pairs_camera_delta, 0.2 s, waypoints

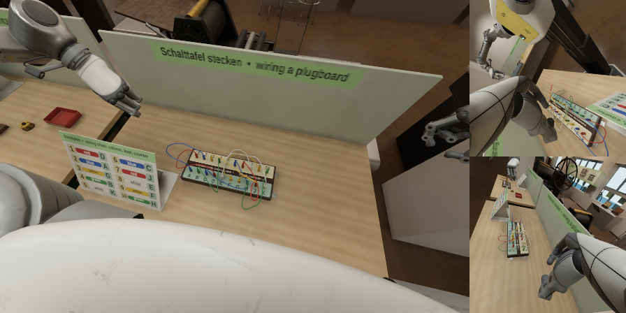R 477 -15 412, -15 61 78, -62 -67 41, 12, tips 16 30 122, 18 71 124, 7 47 80, -11 44 71. L -298 -136 519, 19 30 93, -76 -56 33, 12, tips 16 -31 122, 18 -71 124, 7 -47 80, -11 -43 71. Base. Head 13 59. Camera 1609, 0 -51 -86

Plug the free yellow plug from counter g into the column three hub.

R: position x=+0 y=+0 z=-1 rotation rx=+0.1 ry=+0.2 rz=+0.2 grip=+1 thumb thumb_x=+0 thumb_y=+0 thumb_z=+0 index index_x=+0 index_y=+0 index_z=-1 middle middle_x=+0 middle_y=+0 middle_z=+0 ring ring_x=+0 ring_y=+0 ring_z=-1 | L: position x=+0 y=-31 z=-11 rotation rx=-3.6 ry=-5.8 rz=-4.7 grip=+1 thumb thumb_x=+0 thumb_y=+0 thumb_z=+0 index index_x=+0 index_y=+0 index_z=+0 middle middle_x=+0 middle_y=+0 middle_z=+0 ring ring_x=+0 ring_y=+0 ring_z=+0 | base forward=+0 left=+0 turn_left=+0.0
